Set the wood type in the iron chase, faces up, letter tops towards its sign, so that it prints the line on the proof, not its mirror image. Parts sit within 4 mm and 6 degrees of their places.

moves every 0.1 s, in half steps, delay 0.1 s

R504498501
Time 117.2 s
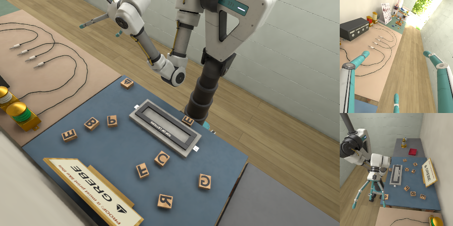C554 R433619455436557552565504576175t500404700i583548700m417548700e522657416

B498505500
B494518500
R508494498 B489532500
B487540500
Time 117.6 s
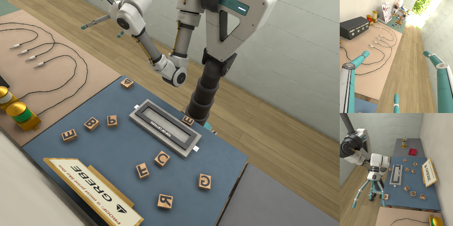C554 R435621454437558551565504576175t500404700i583548700m417548700e525657415

B488538500
B491526500
hold
hold
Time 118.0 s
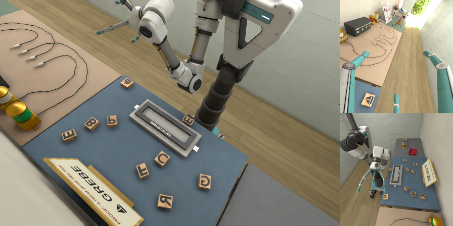C554 R454618444436556552565504576175t500404700i583548700m417548700e540656408

hold
hold
hold
hold
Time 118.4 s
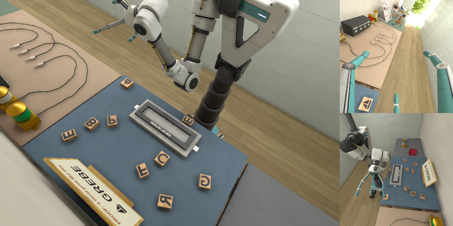C554 R449620449436557552565504576175t500404700i583548700m417548700e538657409

hold
hold
hold
hold
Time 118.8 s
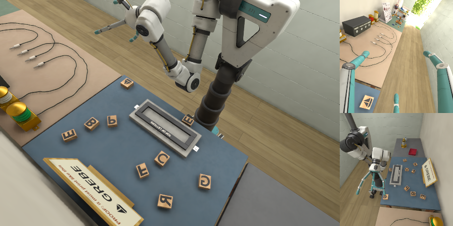C554 R450619447436557552565504576175t500404700i583548700m417548700e539657408

hold
R503498501t500504499i496498499m504498499 B500500500
Rt500508501i485492504m515492504
Rt500509501i475486507m525486507
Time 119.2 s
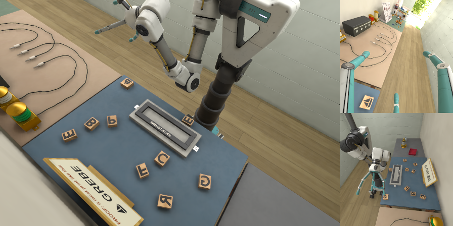C554 R450619447436557552565504576172t500407699i580546700m420546700e539657408

Rt500512501i475485505m525485505
Rt500510500i475485503m525485503
Rt500511500i475485501m525485501
Rt500511499i477487499m523487499
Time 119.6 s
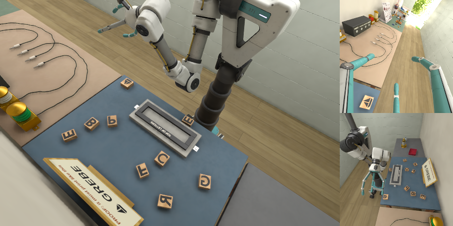C554 R450619447436557552565504576114t500421700i548528706m452528706e539657408

Rt500512500i483490498m517490498
Rt500508500i489494497m511494497
Rt500504500i491495496m509495496
Ri493496496m508496496
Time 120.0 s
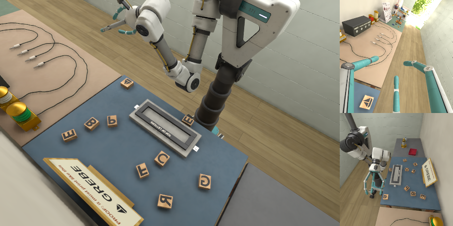C554 R450619447436557552565504576071t500434700i526515704m474515704e539657408

Ri495497497m505497497
hold
Rm501499499
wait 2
R506496500
R506494500
hold
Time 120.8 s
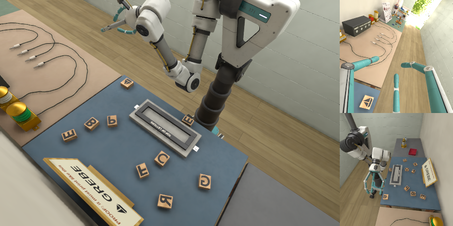C554 R450619447436557552565504576060t500435700i520511700m481511699e539657408

hold
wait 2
R502498499500498500500
R499502496503494497500
R493506492506488494500e493506513
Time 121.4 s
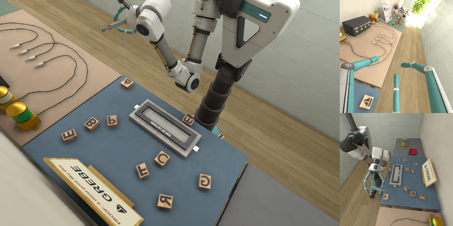C554 R451619447436557551565504576060t500435700i520511700m481511699e539656408

R488510487510478491500e490510522
R481516481514468485500e487514531
R476522476519458481500e484514541
R471528469526450475500e482518548
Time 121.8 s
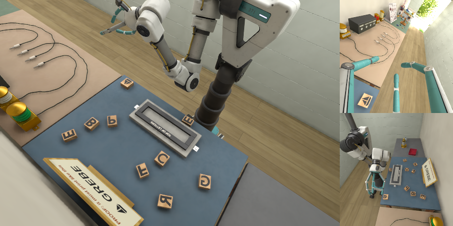C554 R448621445434558548557497582060t500435700i520511700m481511699e538658411

R469532462531440473500e478520555
R468538453537430470500e476520562
R471544448542420466500e476520570
R474550443549412463500e475518579
